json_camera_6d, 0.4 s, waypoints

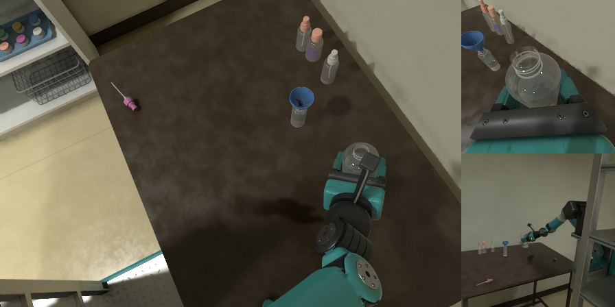R 244 23 692, 38 -65 66, 92 15 -37, 63. Camera 807, -10 -33 -94
{"arm": {"position": [0.244, 0.023, 0.692], "rotation": [-0.141, -0.747, -0.650, 0.915, 0.152, -0.373], "gripper": 0.063}}

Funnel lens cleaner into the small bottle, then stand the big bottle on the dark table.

{"arm": {"position": [0.275, 0.104, 0.672], "rotation": [-0.028, -0.642, -0.766, 0.955, 0.210, -0.210], "gripper": 0.055}}
